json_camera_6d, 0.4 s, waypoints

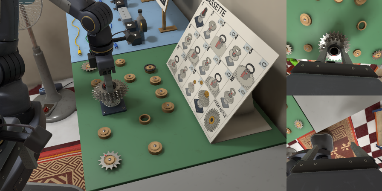R -207 158 486, 6 76 64, -10 65 -75, 110. L -110 -38 946, 7 76 64, 24 61 -75, 45. Base. Camera 665, -7 -76 -64
{"right": {"position": [-0.207, 0.158, 0.486], "rotation": [0.992, 0.019, -0.121, -0.104, 0.648, -0.755], "gripper": 0.110}, "left": {"position": [-0.110, -0.038, 0.946], "rotation": [0.967, -0.208, 0.144, 0.244, 0.613, -0.752], "gripper": 0.045}, "base": [0.000, 0.000, 0.000]}

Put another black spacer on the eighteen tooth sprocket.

{"right": {"position": [-0.207, 0.158, 0.486], "rotation": [0.992, 0.018, -0.122, -0.104, 0.647, -0.755], "gripper": 0.110}, "left": {"position": [-0.110, -0.037, 0.947], "rotation": [0.968, -0.208, 0.144, 0.244, 0.614, -0.751], "gripper": 0.060}, "base": [0.000, 0.000, 0.000]}
